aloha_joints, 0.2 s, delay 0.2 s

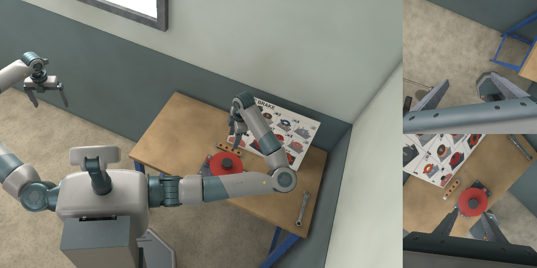R joints 32 95 -1 119 -70 114 119, 353 -535 282, -1 0 -100, -100 -5 1, 70. L joints 118 50 -103 97 -71 97 -133, 595 323 270, 0 0 -100, 0 -100 0, 128. Torso joints 670. Base. Camera -464 -218 1442, 59 -12 -80, -8 -99 8
[2.059, 0.866, -1.793, 1.696, -1.242, 1.685, -2.327, 1.00, 0.554, 1.663, -0.024, 2.073, -1.218, 1.994, 2.070, 0.55, 0.670, 0.000, 0.000, 0.000]

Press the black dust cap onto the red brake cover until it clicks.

[2.059, 0.866, -1.793, 1.695, -1.242, 1.685, -2.327, 1.00, 0.308, 1.756, 0.152, 2.022, -1.193, 1.901, 1.990, 0.55, 0.670, 0.000, 0.000, 0.000]
